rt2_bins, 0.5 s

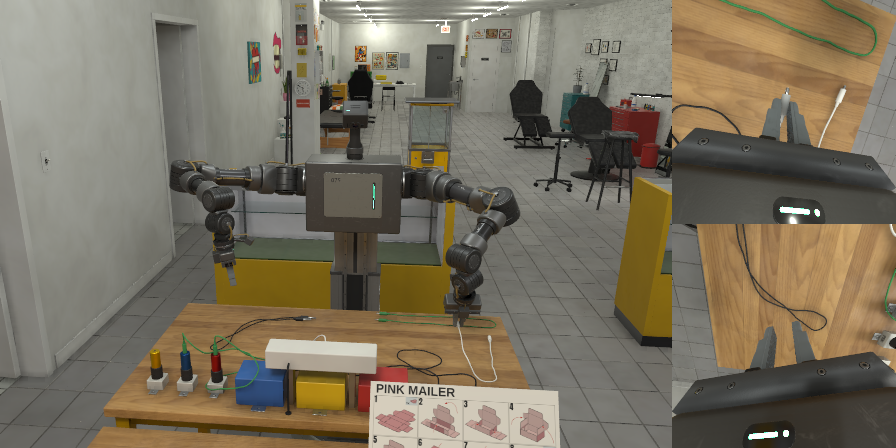R 419 -387 202, -5 14 -99, 94 34 0, 23. L 430 371 89, -43 -2 -90, -6 100 0, 10. Base. Camera 2122 126 943, -95 -9 -30, -10 100 0

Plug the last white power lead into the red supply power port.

0 128 128 128 128 128 128 201 147 102 132 129 128 203 255 128 128 128
